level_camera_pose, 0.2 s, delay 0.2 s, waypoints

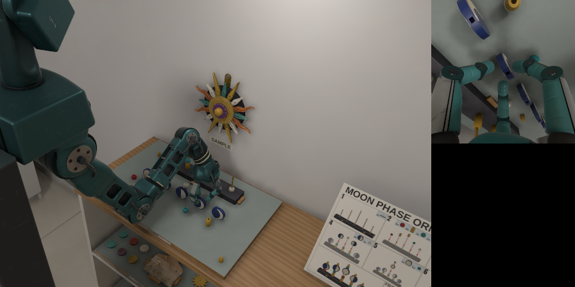R 21 888 912, -5 100 -7, -100 -4 8, 32, tips 0 -24 152, 21 12 152, -21 12 152. Base. Camera 952, 5 58 81, 100 -8 0
R505722478495600493400496508032t500500500i500500500m500500500 B500500500

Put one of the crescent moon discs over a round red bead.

R505725478495600493400496507022t500506499i493496499m507496499
